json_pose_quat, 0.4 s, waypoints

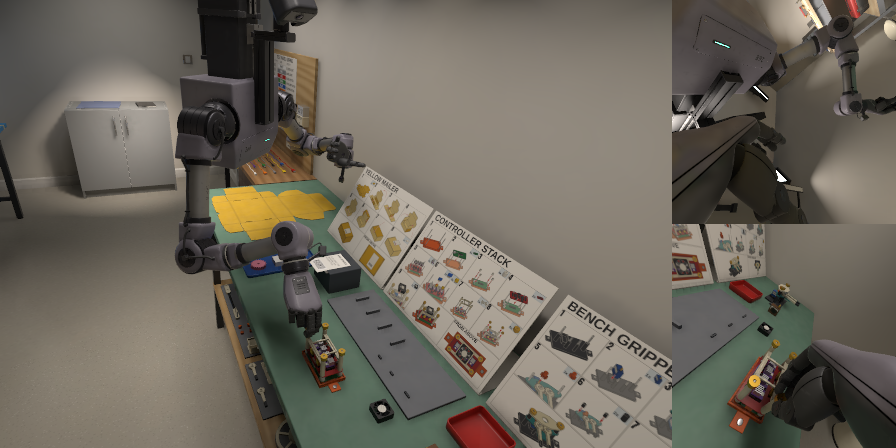R 444 -421 89, 1 1 -100, 67 -74 0, 7, tips 15 36 124, 21 58 124, 5 57 125, -12 42 56, -28 40 51. L 358 108 349, 74 -64 18, 65 65 -39, 96, tips 15 12 123, 26 -105 124, 5 -106 125, -16 -106 122, -40 -102 103. Base. Camera 694 -1106 727, -26 86 -44, 95 32 7
{"right": {"position": [0.444, -0.421, 0.089], "rotation": [0.003, -0.934, -0.357, -0.008], "gripper": 0.007, "thumb": [0.015, 0.036, 0.124], "index": [0.021, 0.058, 0.124], "middle": [0.005, 0.057, 0.125], "ring": [-0.012, 0.042, 0.056], "little": [-0.028, 0.040, 0.051]}, "left": {"position": [0.358, 0.108, 0.349], "rotation": [0.652, 0.097, 0.632, -0.408], "gripper": 0.096, "thumb": [0.015, 0.012, 0.123], "index": [0.026, -0.105, 0.124], "middle": [0.005, -0.106, 0.125], "ring": [-0.016, -0.106, 0.122], "little": [-0.040, -0.102, 0.103]}, "base": [0.000, 0.000, 0.000]}

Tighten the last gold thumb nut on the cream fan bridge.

{"right": {"position": [0.445, -0.421, 0.089], "rotation": [-0.002, -0.985, -0.171, -0.002], "gripper": 0.010, "thumb": [0.015, 0.034, 0.125], "index": [0.021, 0.060, 0.125], "middle": [0.005, 0.059, 0.125], "ring": [-0.012, 0.041, 0.057], "little": [-0.027, 0.039, 0.051]}, "left": {"position": [0.359, 0.107, 0.349]}}
